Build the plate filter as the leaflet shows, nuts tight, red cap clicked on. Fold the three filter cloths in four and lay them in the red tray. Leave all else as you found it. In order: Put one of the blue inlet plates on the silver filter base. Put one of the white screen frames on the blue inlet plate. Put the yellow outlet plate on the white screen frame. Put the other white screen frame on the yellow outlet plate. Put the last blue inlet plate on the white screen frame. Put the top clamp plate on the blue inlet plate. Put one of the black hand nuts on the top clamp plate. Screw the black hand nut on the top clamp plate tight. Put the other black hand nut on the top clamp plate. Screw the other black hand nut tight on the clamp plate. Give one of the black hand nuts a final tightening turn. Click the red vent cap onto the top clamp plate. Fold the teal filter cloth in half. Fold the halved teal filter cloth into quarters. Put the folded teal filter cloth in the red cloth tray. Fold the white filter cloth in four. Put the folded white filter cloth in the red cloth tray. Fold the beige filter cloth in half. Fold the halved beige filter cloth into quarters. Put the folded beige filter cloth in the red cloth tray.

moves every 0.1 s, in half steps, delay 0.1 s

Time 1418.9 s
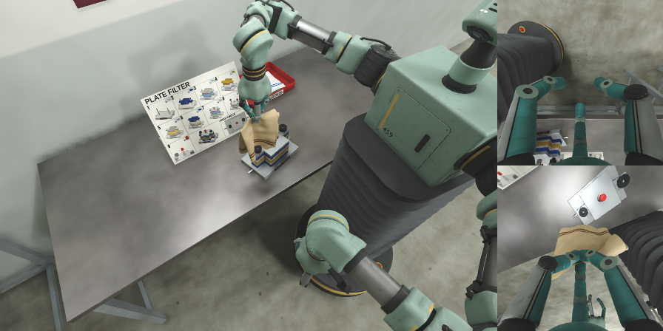C555 R502643400499600500593500464000t500493647i505501646m490506647e514600465 L537685298500600500455500411050t500533647i529483647m471484647e587621248

R527496599501520497500
R529496598499522498500
R529496598500522500500
R529498598500522500500
R528498596502524499500
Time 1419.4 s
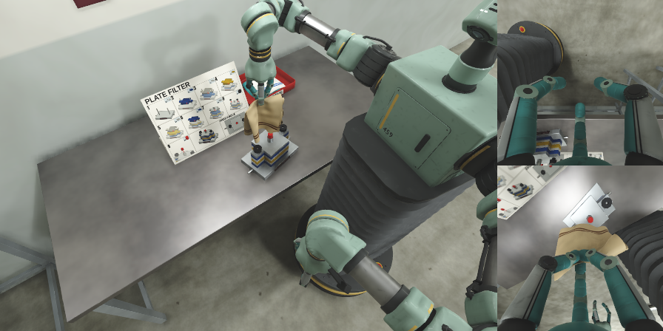C555 R507643421500600500586500450000t500493647i505501646m490506647e527604486 L537685298500600500455500411050t500533647i529483647m471484647e587621248

R531498597502524499500
R530496596502524499500
R532496597500524500500
R532496597500524500500
R532498597500524500500
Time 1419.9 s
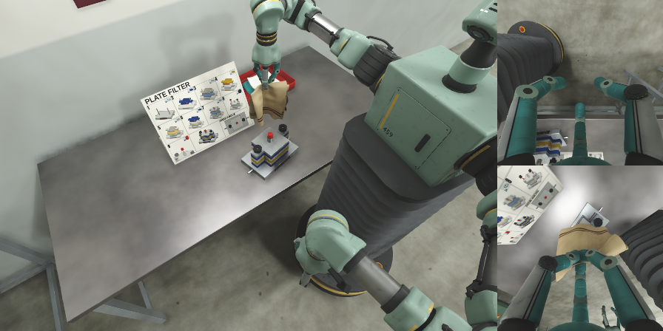C555 R512643440500600500577500436000t500493647i505501646m490506647e541611499 L536685298500600500455500411050t500533647i529483647m471484647e587621248

R531498593502524499500
R525498572502518499500
R518496547502512499500
R513496527502508499500
R509496518500506500500
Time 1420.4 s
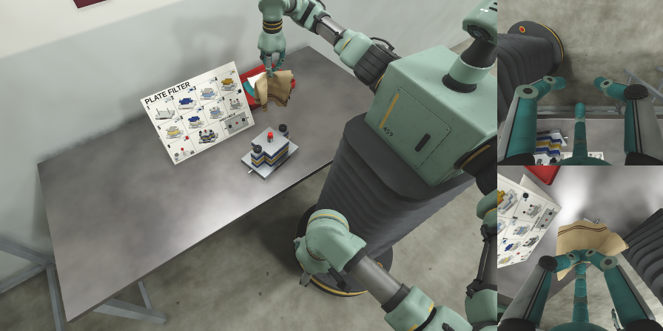C555 R517643454500600500569500428000t500493647i505501646m491507647e551618505 L537685298500600500455500411050t500533647i529483647m471484647e587621248

R510498515500506500500
R510498515
R511498517502504499500
R510496520502504499500
R510496520502506499500e521490509
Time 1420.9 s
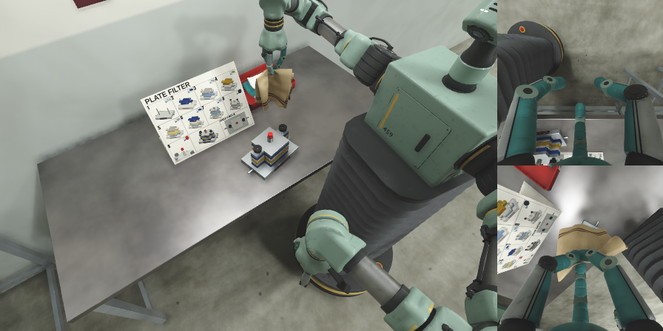C555 R518643457501600500567500425000t500493647i505501646m491507647e554619506 L537685298500600500455500411050t500533647i529483647m471484647e587621248

R509494518
R513496529501508502500
R520498552501512502500
R528502573500516500500
R533506588500520500500
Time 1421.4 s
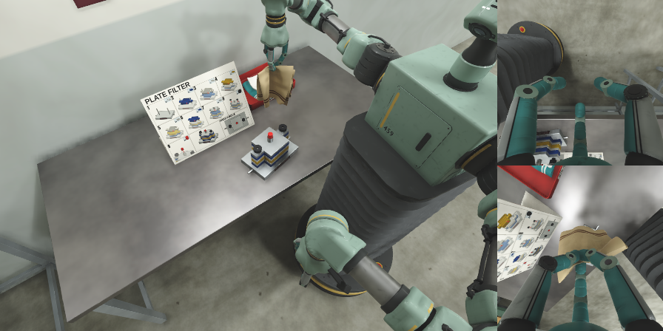C555 R520643465500600500562500421000t500493647i505501646m491507647e562619510 L536685298500600500455500411050t500533647i529483647m471484647e587620248

R537510591500520500500
R537514593501520502500
R537518591500520500500e619454519 Le497500499
R537522591500520500500
R536524589500520500500
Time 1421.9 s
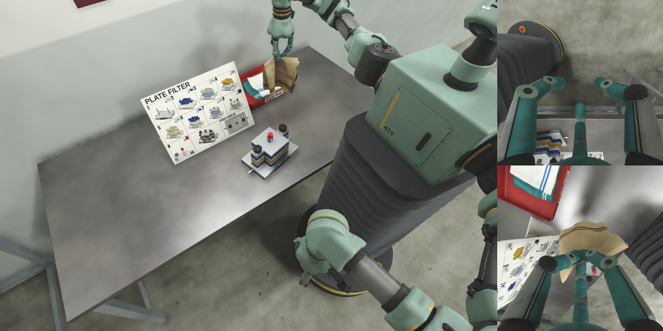C555 R527647483501600500551500414000t500493647i505500646m491507647e582617514 L536685298500600500455500411050t500533647i529483647m471484647e587620248

R537526591501522502500
R539528590501522502500
R537532591501520502500
R537532591501520502500
R537534591500520500500
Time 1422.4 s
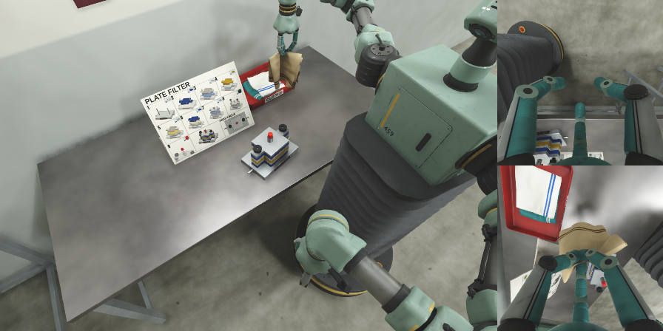C555 R533653501500600500539500408000t500493647i506500646m491507647e599615515 L537685298500600500455500411050t500533647i529483647m471484647e587620248

R539532590502520499500
R539532590502520499500e541512495
R539530590503520501500e535516495
R539528590501518502500
R539524592500514500500
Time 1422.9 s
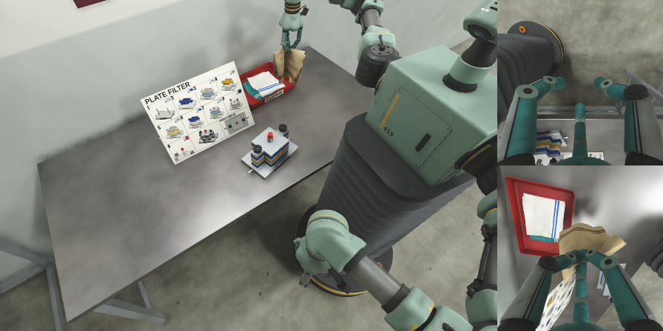C555 R540660519500600500526500403000t500493647i506500646m491507647e608617514 L537685298500600500455500411050t500533647i529483647m471484647e587621248

R542522593500512500500
R544520594502510499500
R545520596502510499500
R546520598503508501500e510506498
R545520596503508501500
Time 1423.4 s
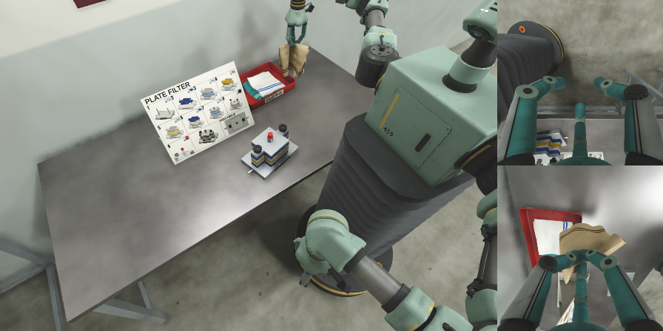C555 R548664538500600500519499402000t500493647i506500646m491508647e612617513 L537685298500600500455500411050t500533647i529483647m471484647e587621248

R543522595503508501500
R539524592500510500500
R533526588500510500500
R528530584500510500500
R521536578502508499500
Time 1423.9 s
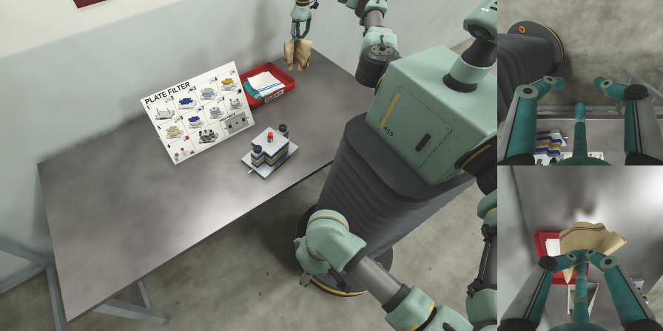C555 R554669554500600499513499401000t500493647i506500646m491508647e611618513 L537685298500600500455500411050t500533647i529483647m471484647e587621248

R512546572
R507552564
R503556552e451536506 Le497500499
R502552540
R501544530
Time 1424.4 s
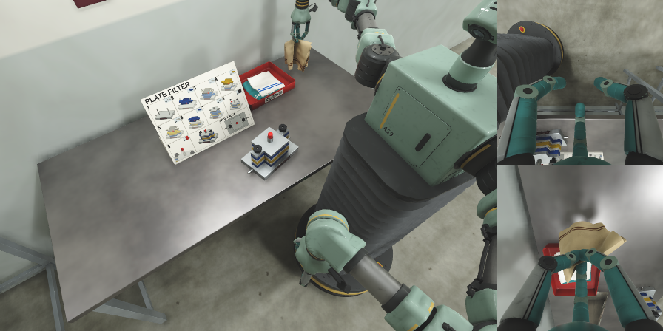C555 R555680568500600499510499401000t500493647i506500646m491508647e601623515 L536685298500600500455500411050t500533647i529483647m471484647e587621248

R501530519
R502516512
hold
hold
hold
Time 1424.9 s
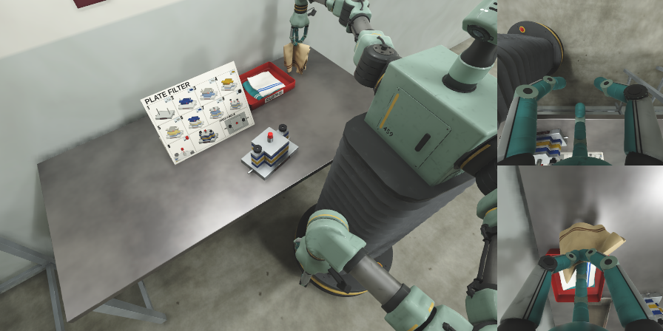C555 R555684571500600500510500401000t500493647i506500646m491508647e598625515 L537685298500600500455500411050t500533647i529483647m471484647e587621248

hold
hold
hold
R503496497
hold
R503496497
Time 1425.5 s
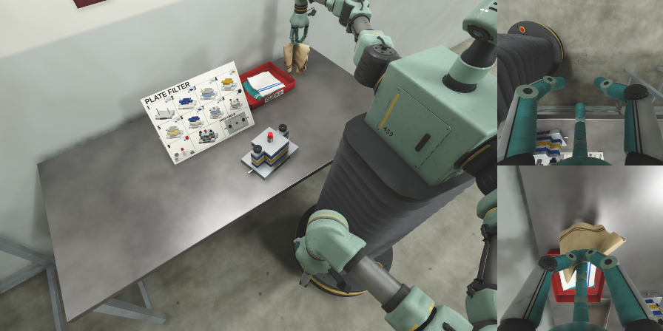C555 R555685571500600500510500401000t500493647i506500646m491508647e598625515 L536685298500600500455500411050t500533647i529483647m471484647e587621248

hold
hold
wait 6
R503498497500504500500
R501498497500510500500
R501498497500518500500
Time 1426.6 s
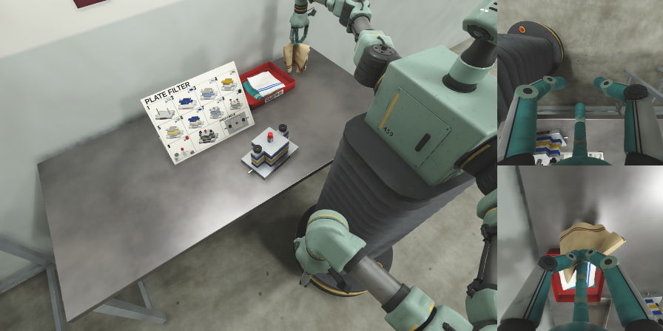C555 R555685570500600500510500400000t500493647i506500646m491508647e598625515 L537685298500600500455500411050t500533647i529483647m471484647e587621248

R501496497501524502500
R501496497501528502500
R500496496501532502500
R499498496500536500500
R499498496500536500500
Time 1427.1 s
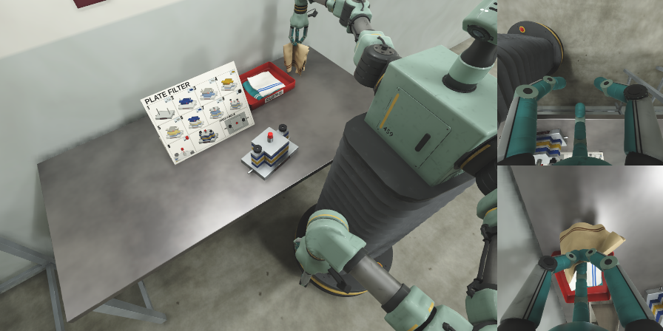C555 R555685570500600500495500400000t500493647i506500646m492508647e599626515 L536685298500600500455500411050t500533647i529483647m471484647e587621248

R499498496500536500500
R499498496500536500500
R499498496500536500500e495512498
R499498496500536500500
R499496496501536502500
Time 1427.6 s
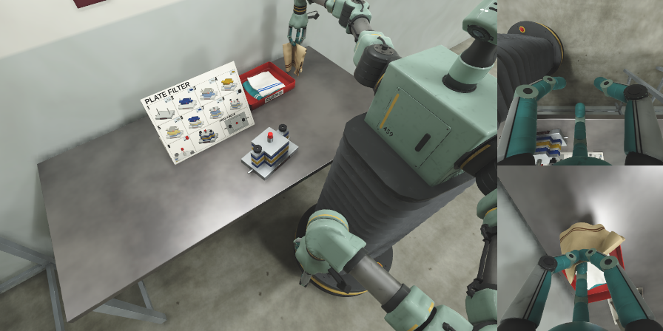C555 R554685570500600500468500405000t500493647i506500646m492508647e598628515 L536685298500600500455500411050t500533647i529483647m471484647e587620248

R499498496501536502500
R501498497500534500500
R500498496500530500500
R501496497500522500500
R501496497500516500500
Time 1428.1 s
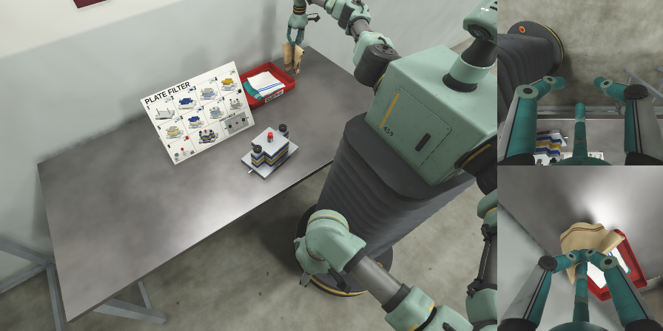C555 R553685569500600500448500415000t500493647i506500646m492508647e598629515 L537685298500600500455500411050t500533647i529483647m471484647e587620248

R502496499500510500500
hold
hold
hold
hold
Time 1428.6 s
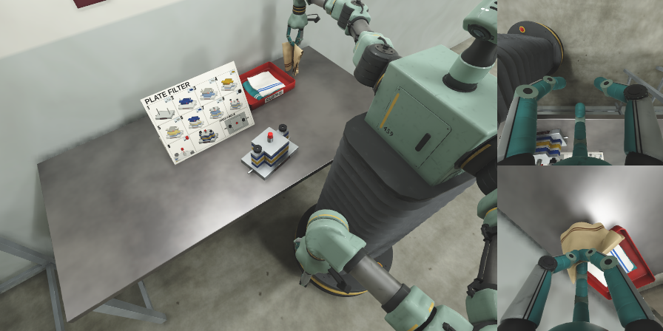C555 R553685569500600500443500418000t500493647i506500646m492508647e598629515 L537685298500600500455500411050t500533647i529483647m471484647e587620248

hold
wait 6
R498498494
R489500489
R481502484
R473504478
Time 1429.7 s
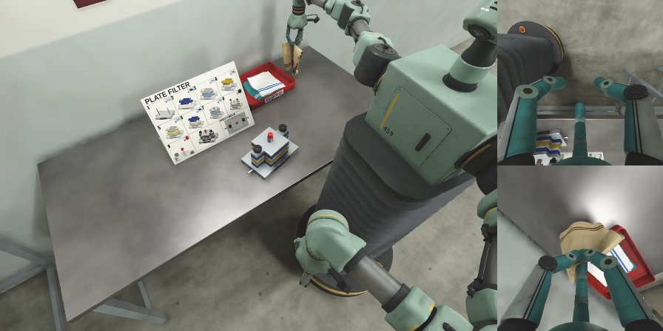C555 R552685569500600500443500418000t500493647i506500646m492508647e598629515 L537685298500600500455500411050t500533647i529483647m471484647e587620248

R465506475
R459508471
R456510470e478516500
R456512470e476520498
R456514470501500497500e472510500
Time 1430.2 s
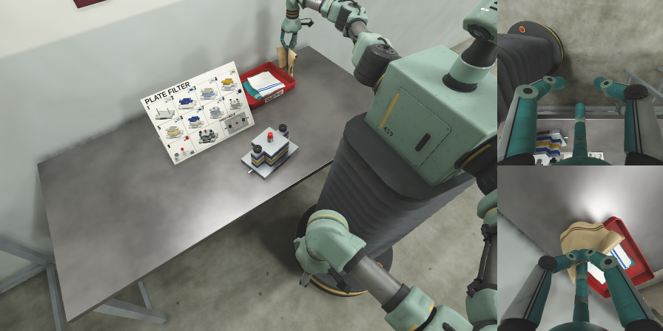C555 R544688563500600500443501418000t500493647i506500646m492508647e595631514 L536685298500600500455500411050t500533647i529483647m471484647e587621248

R456516470504500494500e470500501
R458520469505498492500
R458522469505498492500
R458522469505498492500
R458522469505498492500
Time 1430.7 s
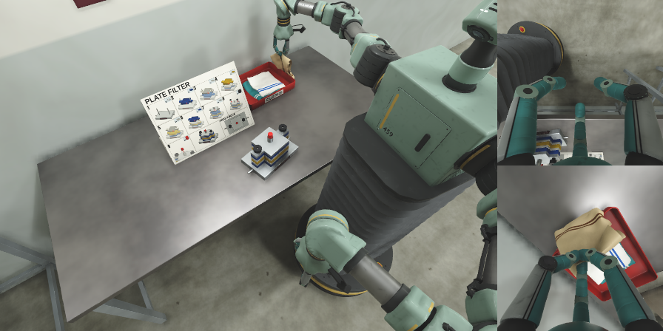C555 R535692557505600503444506417000t500493647i506500646m492508647e589632514 L536685298500600500455500411050t500533647i529483647m471484647e587621248

R459522471505498492500
R459524471507496491500
R461524470507496489500
R460524468507496489500
R460524468507496489500
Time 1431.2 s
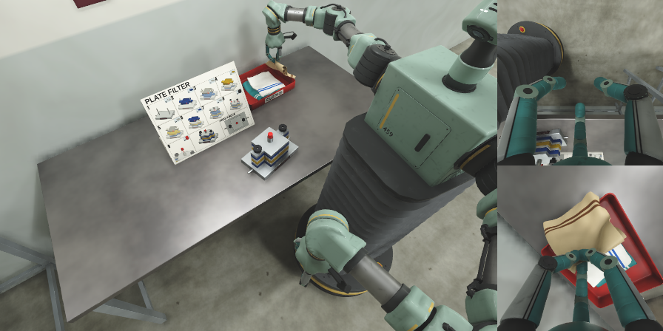C555 R527697552512599508446513417000t500493647i506500646m492508647e581632514 L536685298500600500455500411050t500533647i529483647m471484647e587621248

R461524470507496489500
R464522473507496491500e452504491
R470518477505496492500e453504490
R476514481504496494500
R484508487
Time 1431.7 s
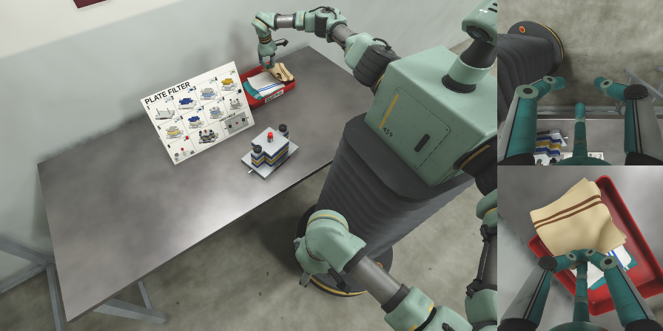C555 R520702547519597512450520416000t500493647i506500646m492508647e573633512 L536685298500600500455500411050t500533647i529483647m471484647e587620248

R490504491501498497500
hold
hold
hold
hold
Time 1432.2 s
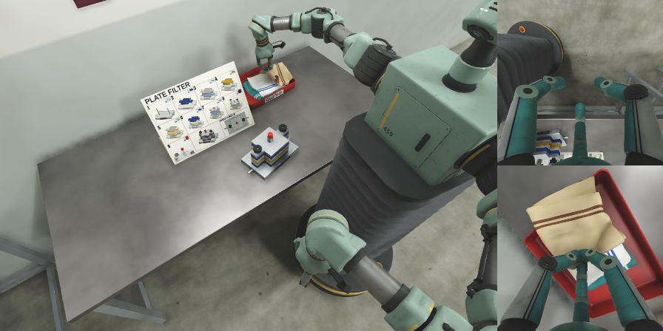C555 R518703546520597513451521416000t500493647i506500646m492508647e571633512 L537685298500600500455500411050t500533647i529483647m471484647e587620248

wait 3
R504496499
hold
hold
R500498496502500499500
R495500491503498497500
R487504488504496494500
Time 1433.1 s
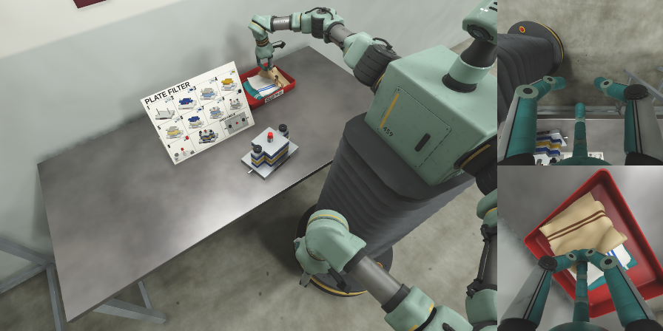C555 R518703546520597513451521416000t500493647i506500646m492508647e571633512 L536685298500600500455500411050t500533647i529483647m471484647e587620248

R479506484503496492500
R476508481505496490500
R473510478505494490500e436472484
R473512478507494489500e430466479
R471514479507494489500
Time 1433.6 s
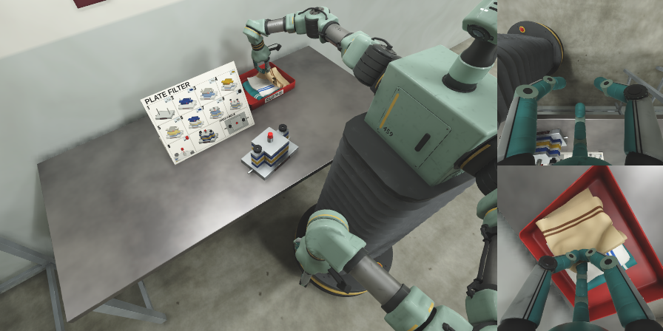C555 R513705543525595516455527415000t500493647i506500646m492508647e561629509 L536685298500600500455500411050t500533647i529483647m471484647e587621248

R473514478505494490500
R472516476505496490500
R472516476503496492500
R473518478505496492500e429492459
R473520480503496492500
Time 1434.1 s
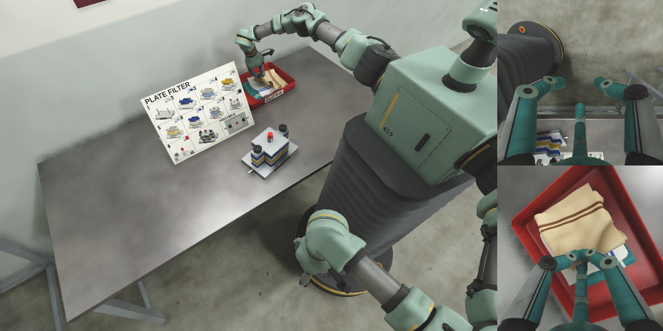C555 R507709539532593521460533414000t500493647i506500646m492508647e548625503 L536685298500600500455500411050t500533647i529483647m471484647e587620248

R476522481502496493500
R480522482500496496500e453522467
R484520485501496497500
R491518486
R495512491
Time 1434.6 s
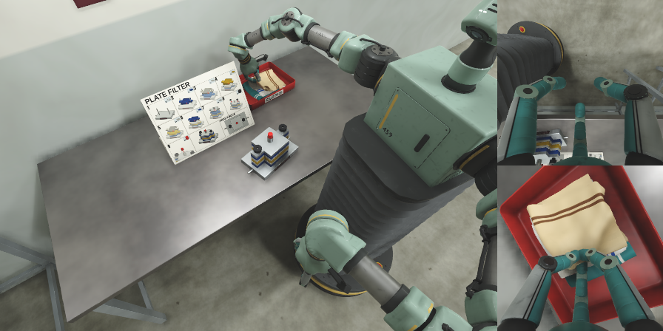C555 R503714536535591523464536414000t500493647i506500646m492508647e539627497 L536685298500600500455500411050t500533647i529483647m471484647e587621248

R497506493500498500500
hold
hold
R504496499500500500500
hold
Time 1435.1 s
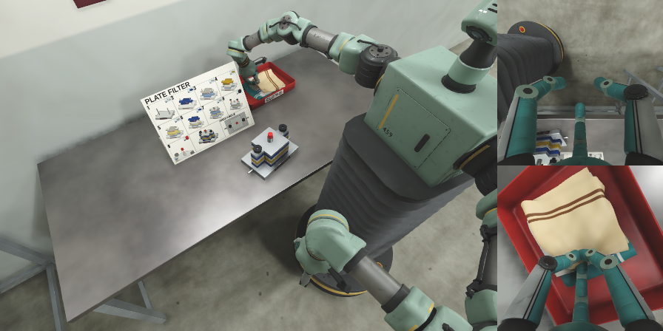C555 R502716535535591523465536414000t500493647i506500646m492508647e538628496 L536685298500600500455500411050t500533647i529483647m471484647e587621248

hold
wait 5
R506492500500500504500
R509488501497502510500
R512482504496502517500
R515476507493502522500
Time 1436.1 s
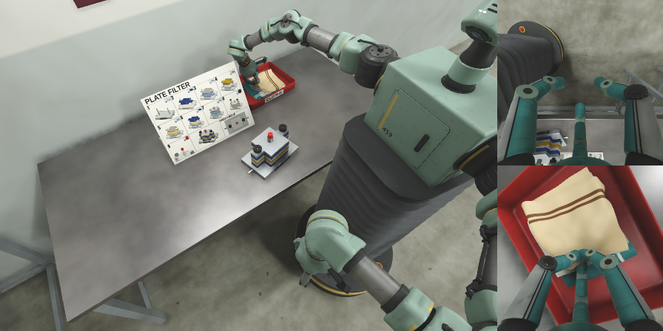C555 R502715536532592522463534413000t500493647i506500646m492508647e541627499 L536685298500600500455500411050t500533647i529483647m471484647e587621248

R519472510493502526500
R521470511492502531500e587486548
R519472512498502533500e588486546
R519474510502500533500e586484540
R517476511510500532500e587488533
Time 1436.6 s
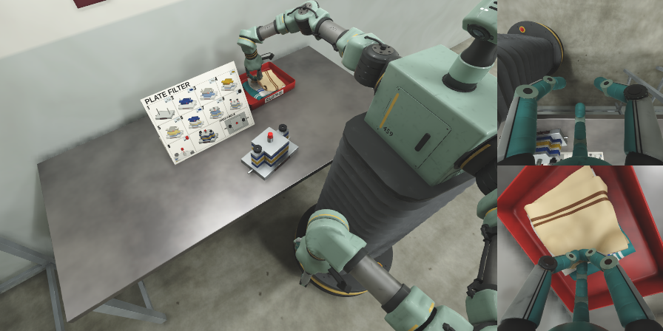C555 R505711538513597519456523413000t500493647i506500646m492508647e559624508 L537685298500600500455500411050t500533647i529483647m471484647e587620248

R517476511514500531500
R515476511516500530500
R512476510516500530500
R512480510515500528500
R509484507514500525500
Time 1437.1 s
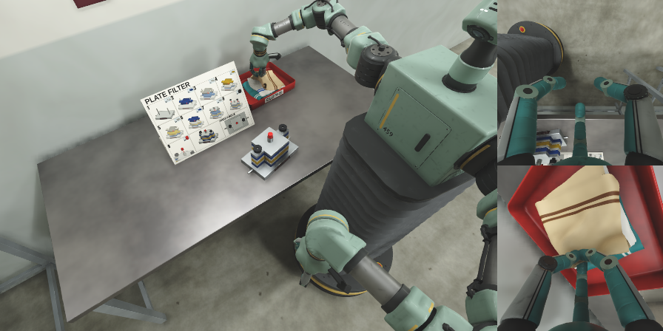C555 R506707541494596529452522415000t500493647i506500646m492508647e574623513 L537685298500600500455500411050t500533647i529483647m471484647e587620248

R508488505510498520500
R505490502508498516500
hold
hold
hold
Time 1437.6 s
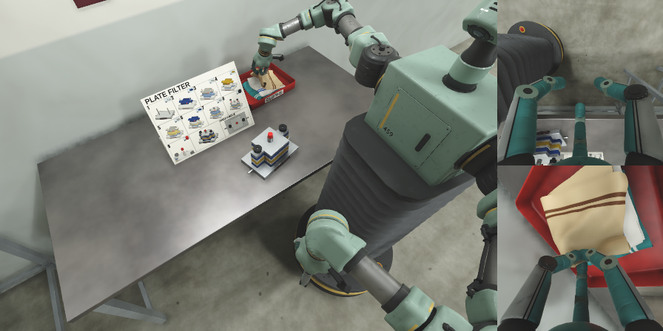C555 R507706542484593534450522416000t500493647i506500646m492508647e581623514 L536685298500600500455500411050t500533647i529483647m471484647e587620248

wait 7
R498496501
R495496504500502500500
R488498507501502502500
R484498508
R479500508501502502500
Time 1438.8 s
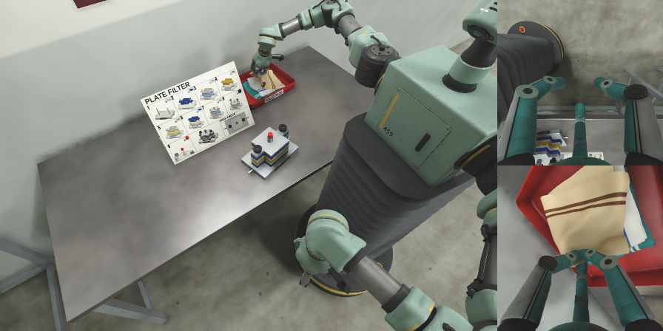C555 R506706543484593534450522416000t500493647i506500646m492508647e579623514 L537685298500600500455500411050t500533647i529483647m471484647e587620248

R479502508501504502500
R479504506
R481506507501504502500
R484506504501504502500
R485510501501504502500
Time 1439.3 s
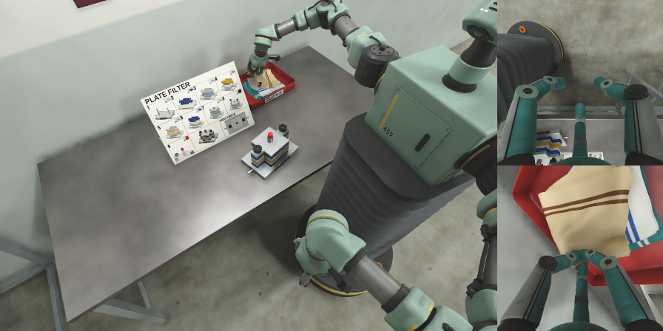C555 R502707544484592535448522417000t500493647i506500646m492508647e575624513 L536685298500600500455500411050t500533647i529483647m471484647e587620248

R487514499501506502500
R489520498500506500500
R493522498
R495520498500506500500
R502516493499506498500
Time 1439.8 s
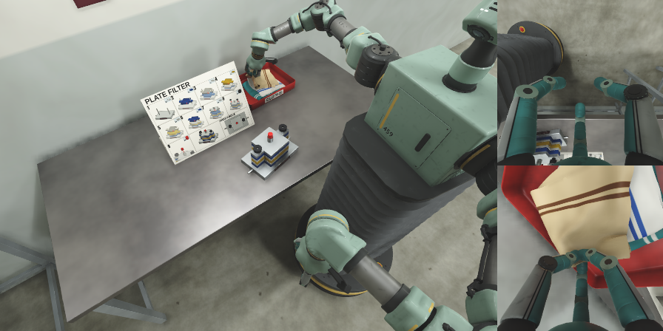C555 R498711544485592535445522419000t500493647i506500646m492508647e569625512 L536685298500600500455500411050t500533647i529483647m471484647e587620248

R506514487499506498500
R513510482499506496500
R513510478498506494500
R514508475497504493500
R512506476494504489500
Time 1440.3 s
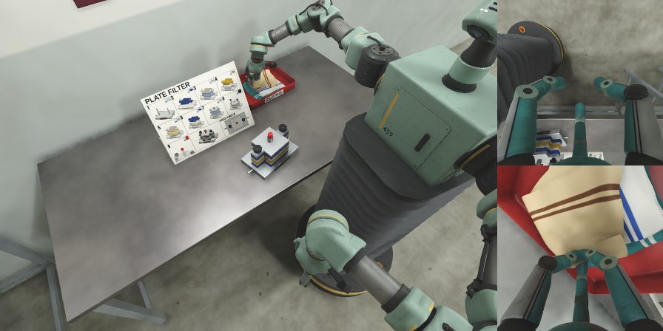C555 R499714542489593535442522422000t500493647i506500646m492509647e567625511 L537685298500600500455500411050t500533647i529483647m471484647e587620248

R512506476491504486500
R513504478489504483500
R514504480488504481500
R512502481488502479500
R511502483488502481500
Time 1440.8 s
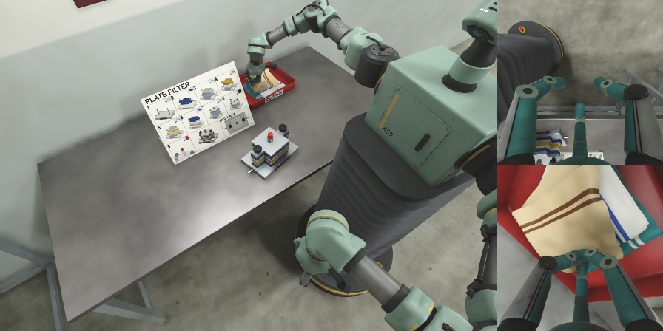C555 R502716537499596530442524422000t500493647i506500646m492509647e563624510 L536685298500600500455500411050t500533647i529483647m471484647e587620248

R509500484489502483500
R508500486493502488500
R507498491495502491500
hold
hold
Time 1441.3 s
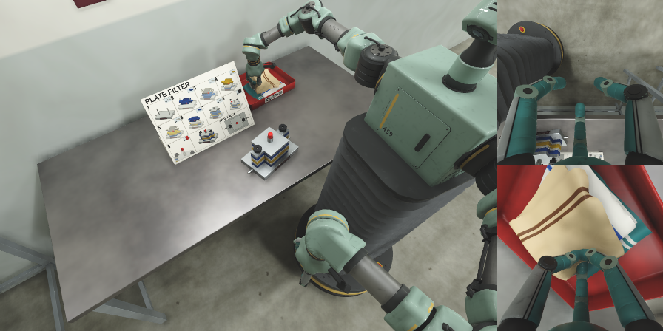C555 R503717535509597524444524421000t500493647i506500646m492508647e558625508 L536685298500600500455500411050t500533647i529483647m471484647e587620248

R506496498499500498500
hold
hold
hold
hold
hold
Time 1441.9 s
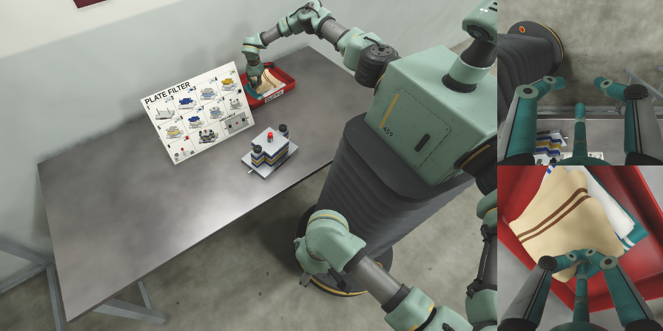C555 R504717535510597523444525421000t500493647i506500646m492508647e558625508 L536685298500600500455500411050t500533647i529483647m471484647e587620248

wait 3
Rt500528479i467484468m532477468
R502494499t500503494i489497489m510490489
R502492499t500470501i524517501m477509500
R502490499t500457501i535524502m462518500
R502488499t500459501i544530501m457521500
R502486499t500476499i528517500m474514500
R501482497498500501500t500491499i512507499m491505499
